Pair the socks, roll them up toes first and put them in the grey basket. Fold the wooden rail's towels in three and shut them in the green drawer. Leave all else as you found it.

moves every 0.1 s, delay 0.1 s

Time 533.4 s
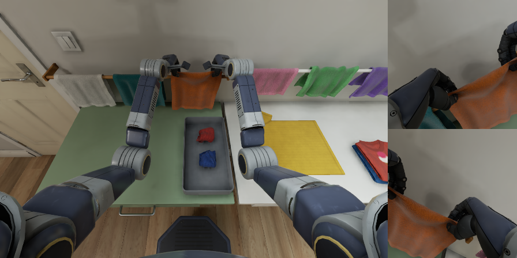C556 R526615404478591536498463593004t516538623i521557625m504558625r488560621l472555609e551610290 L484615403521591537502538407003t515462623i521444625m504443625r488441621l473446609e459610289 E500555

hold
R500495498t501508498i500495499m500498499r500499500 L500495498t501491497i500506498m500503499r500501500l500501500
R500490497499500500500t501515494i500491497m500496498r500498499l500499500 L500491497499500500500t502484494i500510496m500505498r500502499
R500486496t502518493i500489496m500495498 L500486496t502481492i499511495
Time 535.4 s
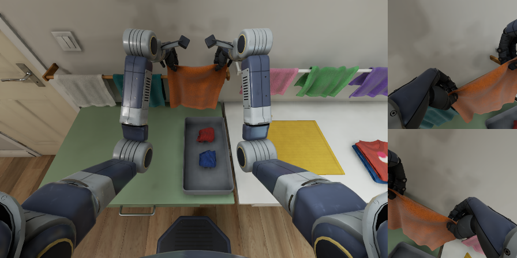C556 R526594382479596520499479598002t516539623i521556625m505556624r488559620l472553609e549607294 L484594381520596521502521402001t515460623i522445625m504445624r488442620l473448608e460607293 E500555

R500499481496500500500 L500499481496500500500
R500499481496500500500 L500500481496500500500
R500500481497500500500 L500500481496500500500
R500501480497499500500 L500500480496500500500
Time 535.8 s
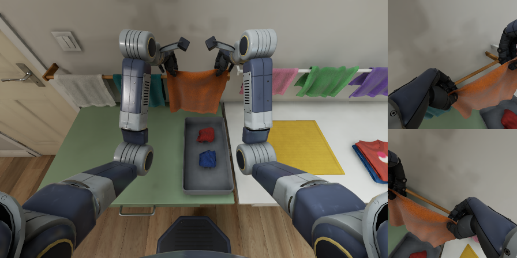C556 R526594374479597515499484599002t516539623i521556625m505556624r488559620l472553609e549608292 L484594373520597515502515401001t515460623i522445625m504445624r488442620l473448608e461608292 E500555

R500501479496499499500i499489496 L500500479497500500500
R500500480496500499500 L500501480497500500500
R500500482497500500500 L500501482496500500500
R500501485497500500500t502519492 L500500485
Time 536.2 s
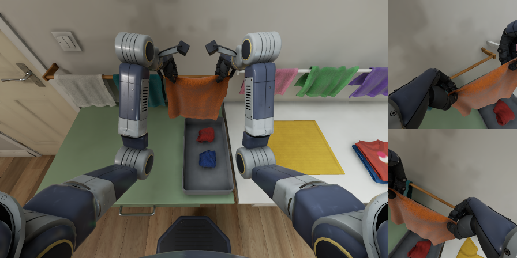C556 R526594367480597511498489599002t516539623i521556625m505556624r488559620l472553609e549610291 L484594366521597511502511401001t515460623i522445625m504445624r488442620l473448608e461610290 E500555

R500501489 L500500489498501500500
R500500493499500500500 L500500493
hold
hold
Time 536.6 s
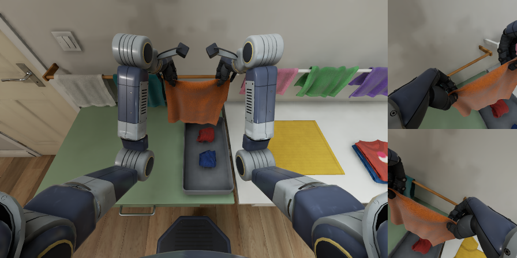C556 R527595363479598508498491600002t516539623i521556625m505556624r488559620l472553609e549611290 L484595362521597509501509400001t515461623i522445625m504445624r488442620l473448608e461611289 E500555

hold
hold
hold
hold
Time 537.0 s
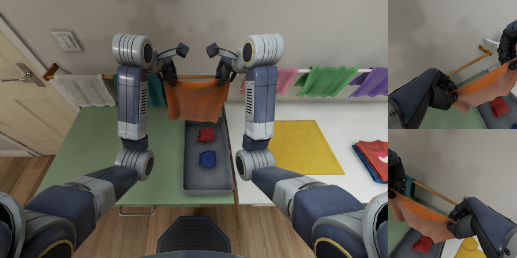C556 R527595363479598508498491600002t516539623i521556625m505556624r488559620l472553609e549611290 L484595362521597508501508400001t515461623i522445625m504445624r488442620l473448608e461610289 E500555

hold
hold
hold
hold
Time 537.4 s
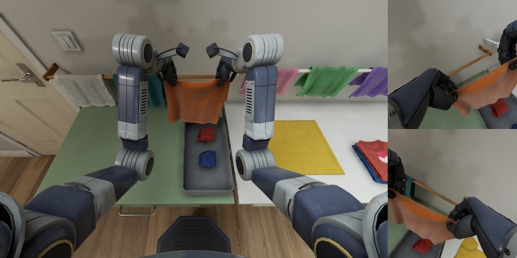C556 R527595363479598508498491600002t516539623i521556625m505556624r488559620l472553609e549611290 L484595362521597508501508400001t515461623i522445625m504445624r488442620l473448608e461610289 E500555

hold
hold
hold
hold
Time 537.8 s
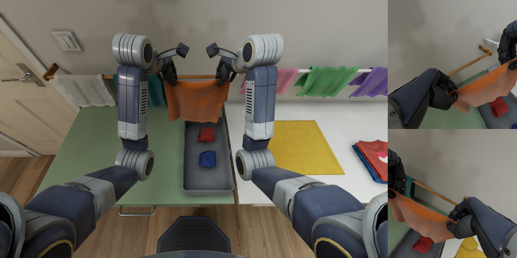C556 R527595363479598508498491600002t516539623i521556625m505556624r488559620l472553609e549611290 L484595362521597508501508400001t515461623i522445625m504445624r488442620l473448608e461610289 E500555

hold
hold
hold
hold
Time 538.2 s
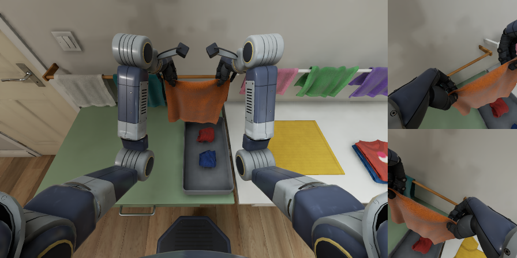C556 R527595363479598508498491600002t516539623i521556625m505556624r488559620l472553609e549611290 L484595362521597508501508400001t515461623i522445625m504445624r488442620l473448608e461610289 E500555

hold
hold
hold
hold
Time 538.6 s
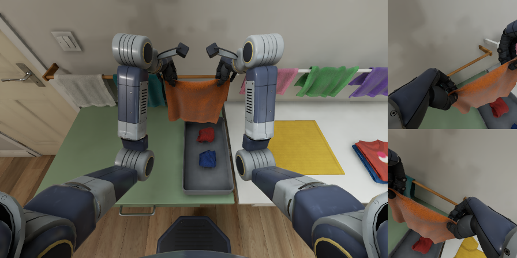C556 R527595363479598508498491600002t516539623i521556625m505556624r488559620l472553609e549611290 L484595362521597508501508400001t515461623i522445625m504445624r488442620l473448608e461610289 E500555

hold
hold
hold
hold
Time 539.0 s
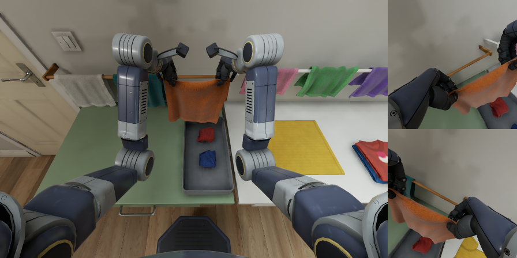C556 R527595363479598508498491600002t516539623i521556625m505556624r488559620l472553609e549611290 L484595362521597508501508400001t515461623i522445625m504445624r488442620l473448608e461610289 E500555

hold
hold
hold
hold
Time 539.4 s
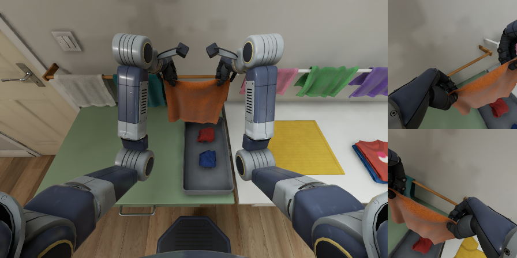C556 R527595363479598508498491600002t516539623i521556625m505556624r488559620l472553609e549611290 L484595362521597508501508400001t515461623i522445625m504445624r488442620l473448608e461610289 E500555

hold
hold
hold
hold
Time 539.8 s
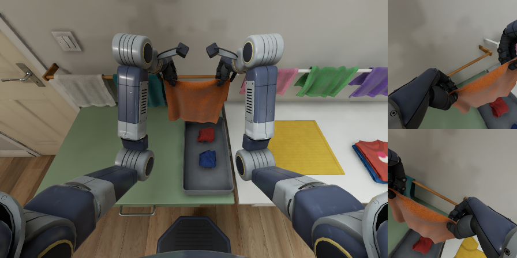C556 R527595363479598508498491600002t516539623i521556625m505556624r488559620l472553609e549611290 L484595362521597508501508400001t515461623i522445625m504445624r488442620l473448608e461610289 E500555

B499503500
B496511500
B492522501
B487534501
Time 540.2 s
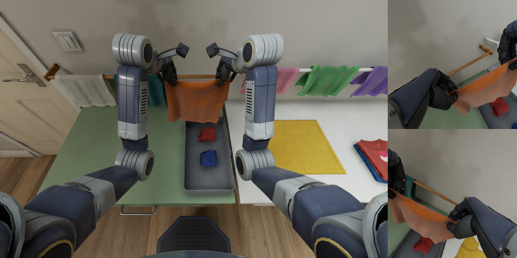C556 R526595363479597508499492600002t516539623i521556625m505556624r488559620l472553609e546611289 L484595362520598508501508400001t515460623i522445625m504445624r488442620l473448608e458610288 E500555

B484544501
B481551502
B479556502
B478558502
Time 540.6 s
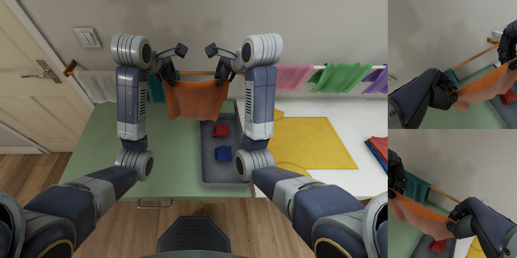C556 R526595363480598508498491600002t516539623i521556625m505556624r488559620l472553609e549611290 L484595362521597509501508400001t515461623i522445625m504445624r488442620l473448608e461611289 E500555

B479557501
B480553501
B483547501
B486539502
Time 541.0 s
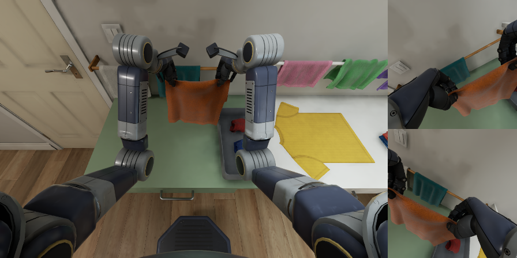C556 R527595363480598508498491600002t516539623i521556625m505556624r488559620l472553609e552611291 L485595362521597509501508400001t515461623i522445625m504445624r488442620l473448608e464610291 E500555

B489529501
B493517501
hold
hold
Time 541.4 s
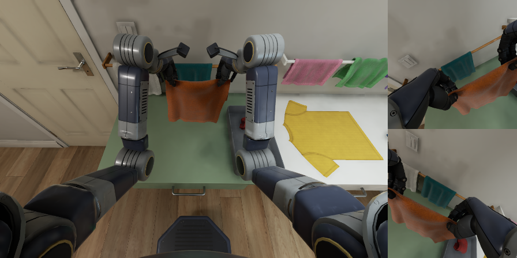C556 R528594363480598508498491600002t516539623i521556625m505556624r488559620l472553609e551611291 L485595363521597509501509400001t515461623i522445625m504445624r488442620l473448608e463610290 E500555

L504500500
hold
hold
hold
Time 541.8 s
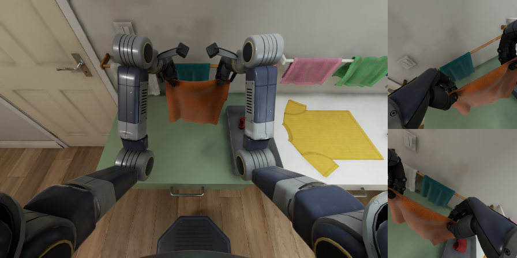C556 R526595363479597508498492600002t516539623i521556625m505556624r488559620l472553609e548611290 L484595362520598508501508400001t515460623i522445625m504445624r488442620l473448608e460610289 E500555

hold
hold
hold
hold
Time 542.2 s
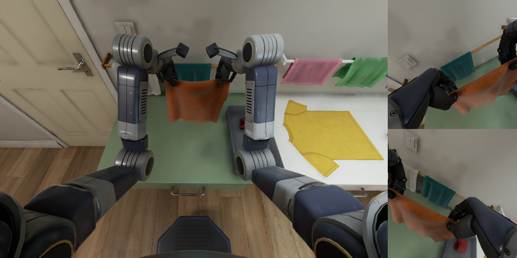C556 R527595363479598508498491600002t516539623i521556625m505556624r488559620l472553609e549611290 L484595362521597508501508400001t515460623i522445625m504445624r488442620l473448608e461611289 E500555

hold
hold
hold
hold
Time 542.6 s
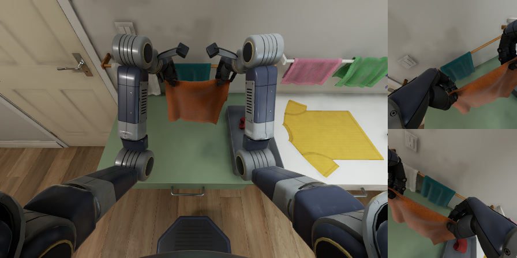C556 R527595363479598508498491600002t516539623i521556625m505556624r488559620l472553609e549611290 L484595362521597508501508400001t515460623i522445625m504445624r488442620l473448608e461611289 E500555

hold
hold
hold
hold
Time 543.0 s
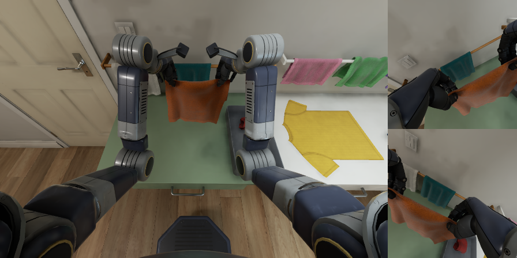C556 R527595363479598508498491600002t516539623i521556625m505556624r488559620l472553609e549611290 L484595362521597508501508400001t515460623i522445625m504445624r488442620l473448608e461611289 E500555

hold
hold
hold
hold
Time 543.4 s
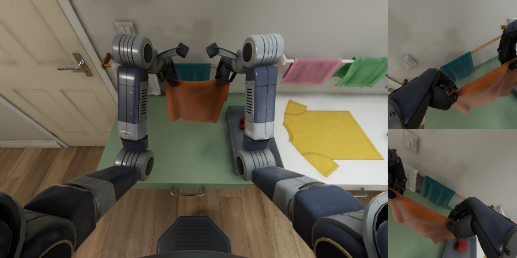C556 R527595363479598508498491600002t516539623i521556625m505556624r488559620l472553609e549611290 L484595362521597508501508400001t515460623i522445625m504445624r488442620l473448608e461611289 E500555

hold
hold
hold
hold
